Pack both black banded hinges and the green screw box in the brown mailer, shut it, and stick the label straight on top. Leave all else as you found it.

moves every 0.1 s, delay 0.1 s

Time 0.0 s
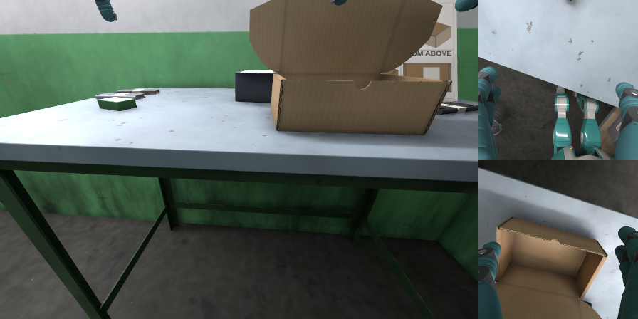C529 R542486313501600501403501474126t500425646i512574647m488574647e614440299 L434485329500600499597500526126t500575645i512426647m488426647e389437271

hold
R500498500 L500497500
R500492500e499499502 L500491500e500500501
R500484500501500500500e499496503 L500483500501500500500e500498502
R500478500e498491503 L500477500e501492501
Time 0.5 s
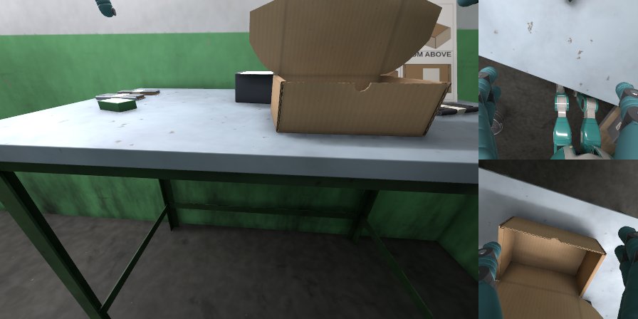C529 R542484313500600501403501474126t500425646i512574647m488574647e613442299 L434484329500600500597500526126t500575645i512426647m488426647e389439271

R500476499e498488502 L500475499e502487501
R500478499e499486501 L500478499e503485499
R500479500501500500500e499484499 L500479500501500500500e503482498
R500483500e500485498 L500482500e503484497
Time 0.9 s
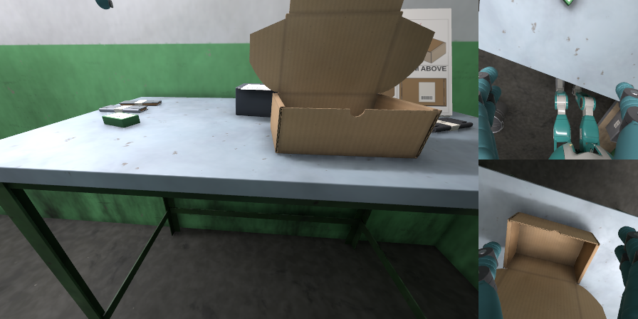C529 R542483311500600502403501474126t500425646i512574647m488574647e613445298 L435482328500600501597500526126t500575645i512426647m488426647e391441269

R500484499e500486498 L500483499e503485498
R500484500e500486498 L500484500e504485498
R500481500e499485498 L500482500e505483497
R500480500e499482496 L501479499e506479495
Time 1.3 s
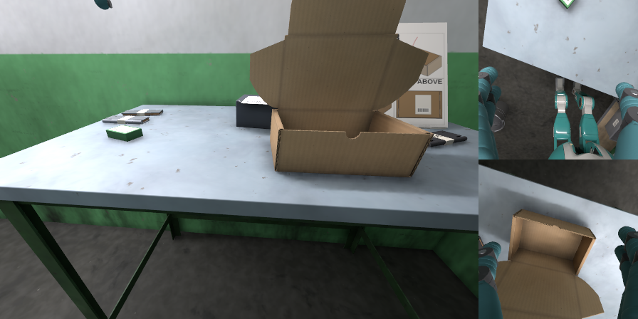C529 R542484310500600503403501474126t500425646i512574647m488574647e613447297 L435483327500600501597500526126t500575645i512426647m488426647e392443268

R500479499501500500500e500480494 L501478499501500501500e507477494
R500480499e499482494 L500480500e508479493
R500481500e499483493 L500482500500500500500e510479493
R500481501e498483492 L500482500e512478491
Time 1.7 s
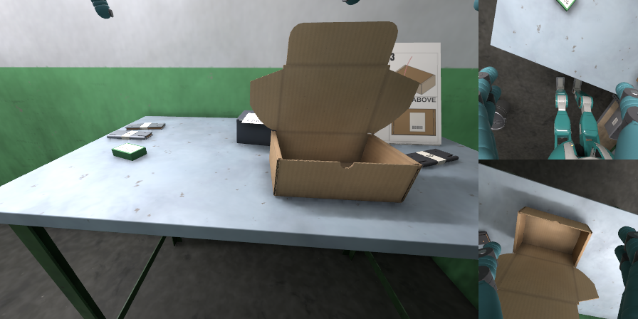C529 R543488309500600504403501474126t500425646i512574647m488574647e613451293 L436486325499600502597500526126t500575645i512426647m488426647e397446263

R500486501499500500500e497487491 L500489501499500500500e515482491
R500495501498500500500e496495493 L500498501498500499500e515490494
R500503502498500499500e496503499 L499505502498500499500
Re498506503 L499508502
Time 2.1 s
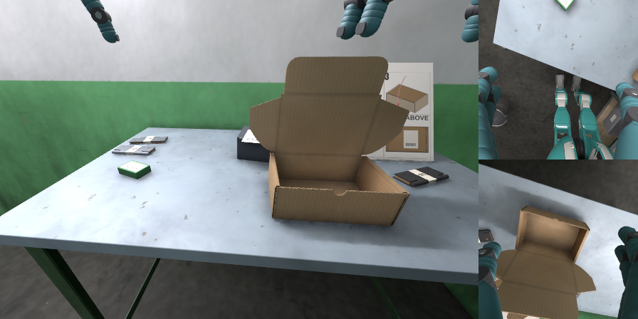C529 R543494308500600501403501474126t500425646i512574647m488574647e612458290 L436494325500600500597500526126t500575645i512426647m488426647e402451260

R499501501
hold
hold
R513505502500506500500t500504500i500496500m500496500e513492488 L500498499500500500500
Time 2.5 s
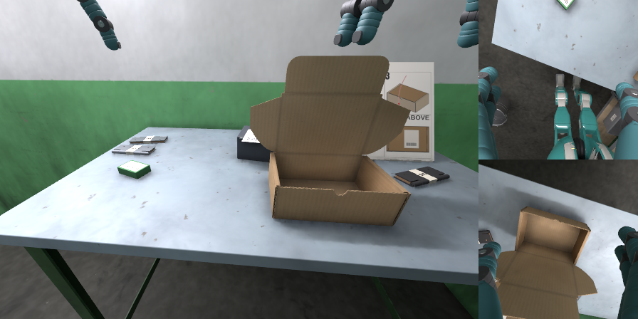C529 R543495309501600501403501474126t500425646i512574647m488574647e611459290 L435494325500600499597500526126t500575645i512426647m488426647e402451260

R526512507500512501500t500512500i500488500m500488500e524490477 L500499500
R539517511500518501500e531494469
R548521513500523501500t500510499i500490499m500490499e531496465
R552524514500525500500t500507500i500489500m500489500e529494463
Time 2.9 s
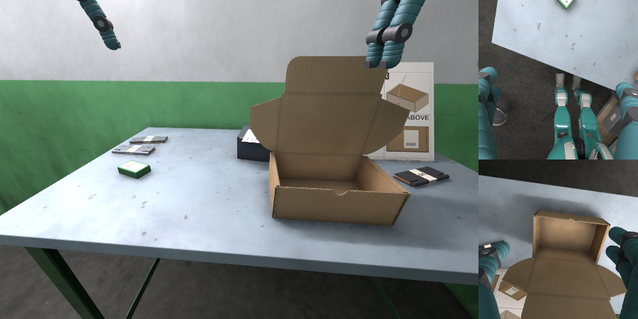C529 R555501312500600500400501495109t500436646i512562647m488562647e620457282 L435494325500600499597500526126t500575645i512426647m488426647e402451260

R552525515500525500500t500506500i500489500m500489500e524493465 L500499500
R552524515501525500500t500506500i500488500m500488500e520494467
R552524515501525500500t500506500i500489500m500489500
R553523515501525500500t500507500i500495500m500495500
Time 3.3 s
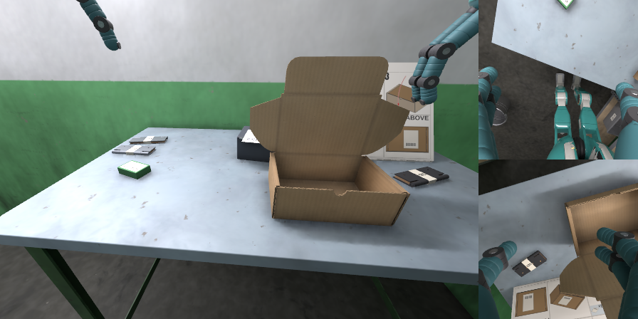C529 R578512319500600500405500532087t500445646i512548647m488548647e631455267 L435495325500600499597500526126t500575645i512426647m488426647e402452260

R552525516500525500500t500508500i500495500m500495500
R549525521500525500500t500509500
R544526527501526500500t500501500i500497500m500497500
R535526535501527500500t500510499i500489499m500489499
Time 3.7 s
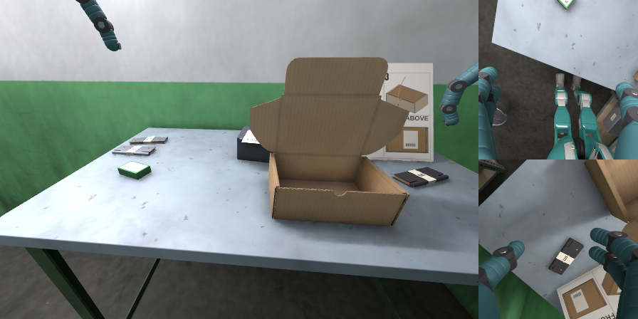C529 R600523327500600500424500565072t500454646i512543647m488543647e634454261 L435495325500600499597500526126t500575645i512426647m488426647e402451260

R525525542500527500500t500503500i500499500m500499500
R515524548500525500500t500505500i500498500m500498500
R508521548500522500500t500498500i500505500m500505500
R503515539501517500500
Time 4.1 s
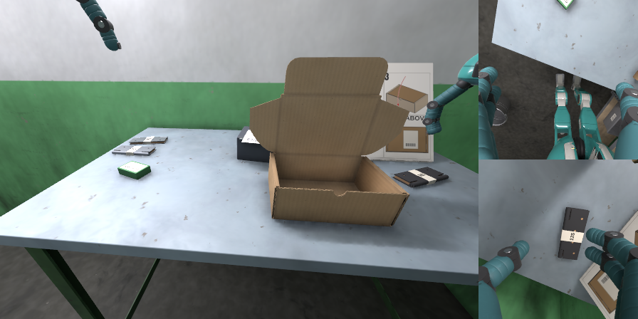C529 R610534346499600500455500589063t500459646i512538647m488538647e630465271 L435495325500600499597500526126t500575645i512426647m488426647e402451260

R500510526501512499500
R499504513
hold
hold
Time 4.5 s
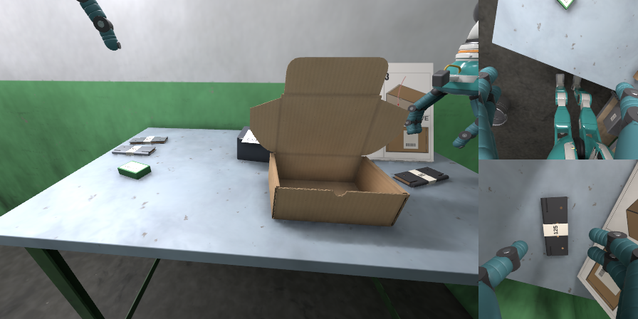C529 R611538355500600500468500595068t500457645i512542646m488542646e622472281 L435495325500600499597500526126t500575645i512426647m488426647e402451260

hold
R504512501e500501501
R509525501
R511534501
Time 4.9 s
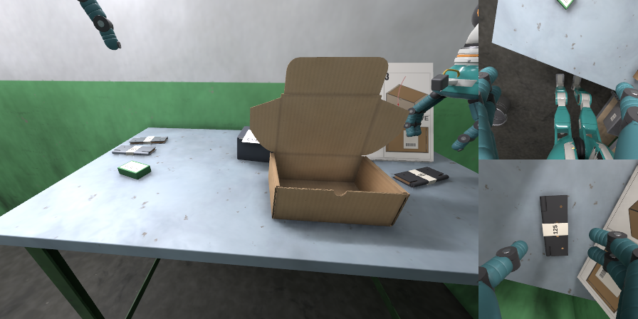C529 R613543355500600500468500595068t500457645i512542646m488542646e622473282 L435495325500600499597500526126t500575645i512426647m488426647e402451260

R511535501
R507534500
R503529499
R501523500
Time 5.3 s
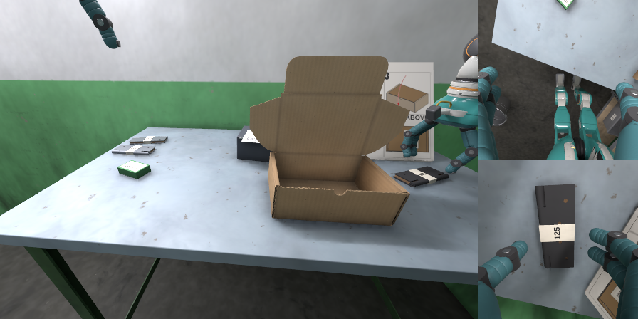C529 R616557355500600500468500595068t500457645i512542646m488542646e620480283 L435494325500600499597500526126t500575645i512426647m488426647e402451260

R501520500
R500516500
R501512500
R500507500
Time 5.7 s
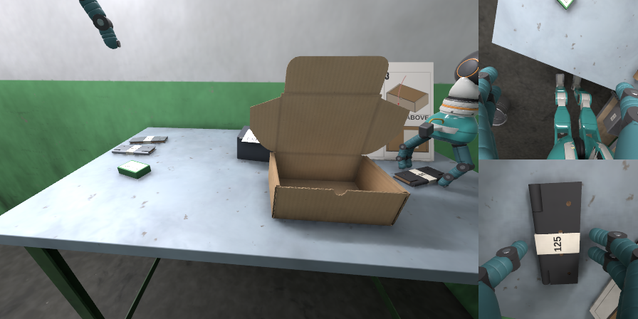C529 R616565355500600500468500595068t500457645i512542646m488542646e619484283 L435494325500600499597500526126t500575645i512426647m488426647e402451260

hold
hold
Rt500501500
Rt500505500i500496500m500496500
R500500500t500512500i500488500m500488500
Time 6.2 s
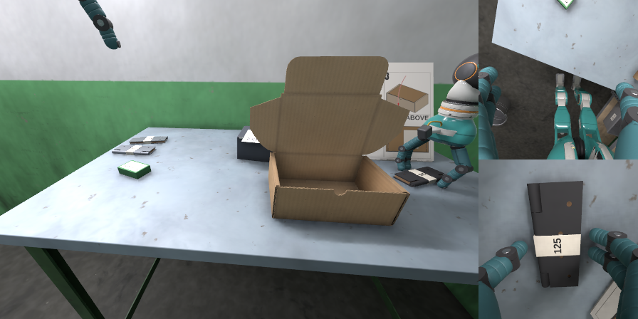C529 R616565355500600500468500595068t500457645i512541646m488542646e618485284 L435494325500600499597500526126t500575645i512426647m488426647e402451260

R500499500i500488500
Rt500512500i500489500m500488500
Rt500506499i500495499m500496499
Rt500517495i500488497m500488497
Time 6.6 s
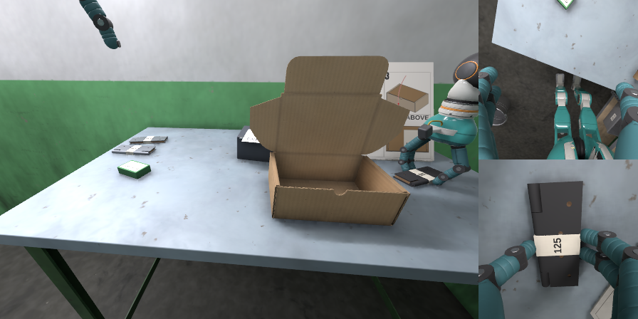C529 R616565355500600500468500595045t500468645i512530646m488530646e619484283 L435494325500600499597500526126t500575645i512426647m488426647e402451260

Rt500527490i500480494m500480494
Rt500529490i500477494m500478494
Rt500530489i500476493m500477493
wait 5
R499498500
hold
hold
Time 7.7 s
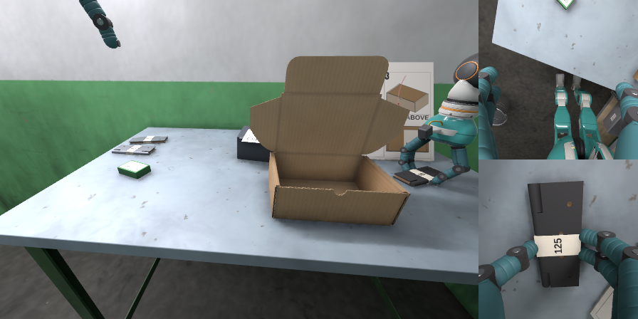C529 R616565355500600500468500595044t500469645i512530646m488530646e619484283 L435494325500600499597500526126t500575645i512426647m488426647e402451260

hold
R500486500
R500471500
R500457500
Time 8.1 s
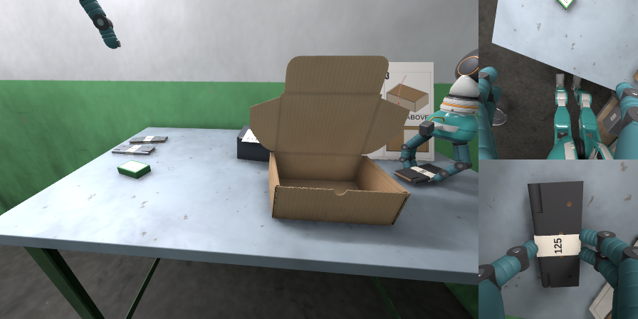C529 R616558355500600500468500595044t500469645i512530646m488530646e620481282 L435494325500600499597500526126t500575645i512426647m488426647e402451260

R499453497
R491453485500502500500e515470485
R481460470500504500500e521467475
R471473457499507500500e521469471
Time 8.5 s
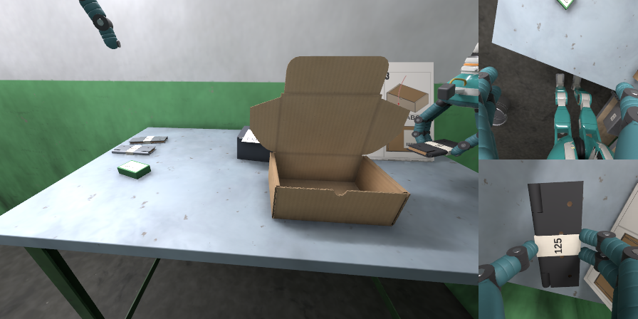C529 R612540349501600501471499596043t500469645i512530646m488530646e627469275 L435494325500600499597500526126t500575645i512426647m488426647e402451260

R464487450499508501500
R455494454499509501500
R446496462499510501500
R439499477498510500500
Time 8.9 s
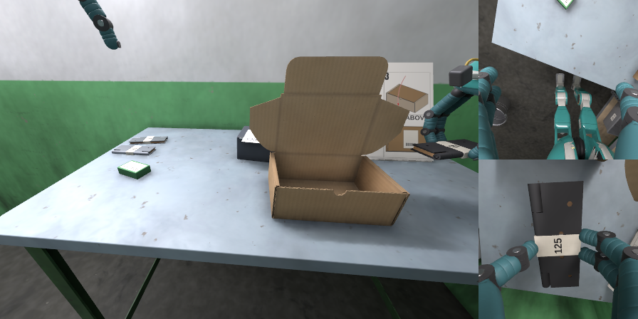C529 R593536330500600501484499599043t500469645i512530646m488530646e632461267 L435494325500600499597500526126t500575645i512426647m488426647e402451260

R435502490499509500500
R432503499499509501500
R433503502499509501500
R435503503499508501500e466521538
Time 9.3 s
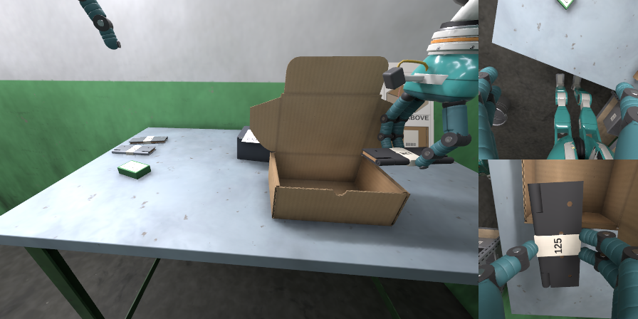C529 R569536327500600500496500600043t500469645i512530646m488530646e626468276 L435494325500600499597500526126t500575645i512426647m488426647e402451260

R439503503500508500500e464517534
R452502502500506500500e469513526
R468501501500504501500
R484501500
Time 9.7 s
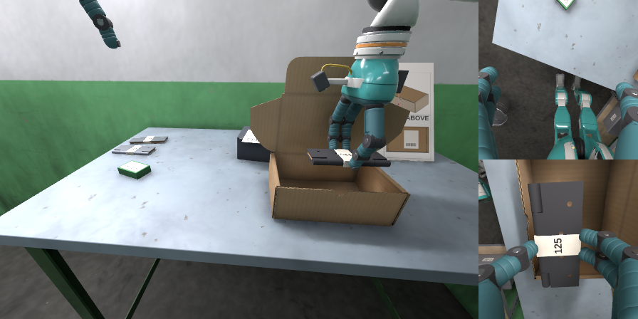C529 R545538328500600500506500600043t500469645i512530646m488530646e612476290 L435494325500600499597500526126t500575645i512426647m488426647e402451260

hold
hold
R500499500500500500500
R500499500
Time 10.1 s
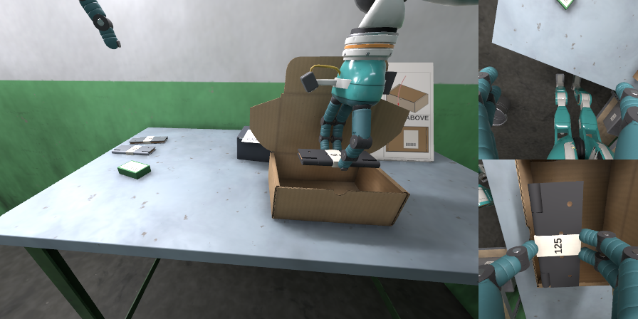C529 R543538328500600500507500600043t500469645i512530646m488530646e609477293 L435494325500600499597500526126t500575645i512426647m488426647e402451260

R500501502
R501508511
R502516520
R502524519
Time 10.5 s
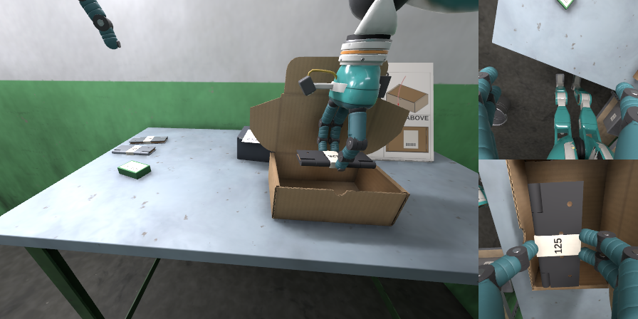C529 R543542333500600500507500600043t500469645i512530646m488530646e607479294 L435494325500600499597500526126t500575645i512426647m488426647e402451260

R501529511
R500532504
R500531501
R500526500
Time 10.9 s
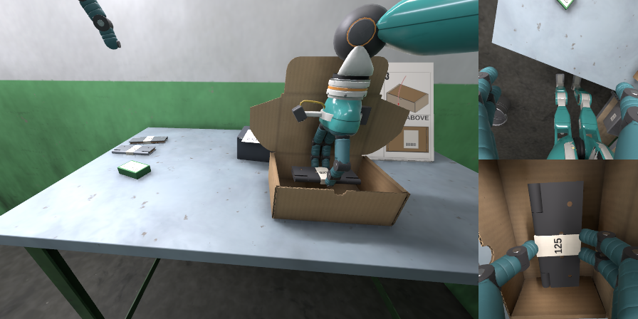C529 R543555336500600500507500600043t500469645i512530646m488530646e604486294 L435494325500600499597500526126t500575645i512426647m488426647e402451260

R500521500
R500516500
R500512500
R500506500
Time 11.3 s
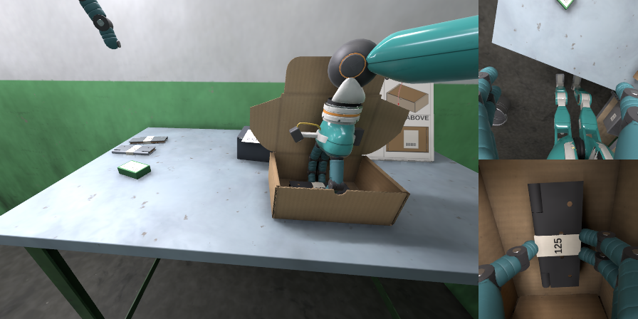C529 R543563336500600500507500600043t500469645i512530646m488530646e603490294 L435494325500600499597500526126t500575645i512426647m488426647e402451260

R500501500500501500500
R500499500
hold
hold
hold
